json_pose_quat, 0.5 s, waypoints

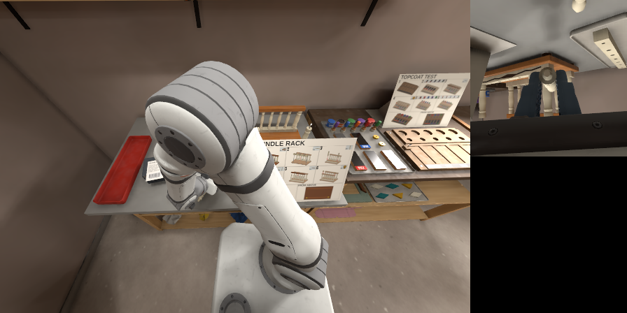R 353 264 116, 73 -32 -60, 40 92 0, 16. Base. Camera -1 156 706, 62 5 -79, 8 -100 0
{"arm": {"position": [0.353, 0.264, 0.116], "rotation": [0.437, 0.183, 0.876, -0.094], "gripper": 0.016}, "base": [0.000, 0.000, 0.000]}

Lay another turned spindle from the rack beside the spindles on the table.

{"arm": {"position": [0.296, 0.287, 0.034], "rotation": [0.435, 0.184, 0.877, -0.093], "gripper": 0.000}}
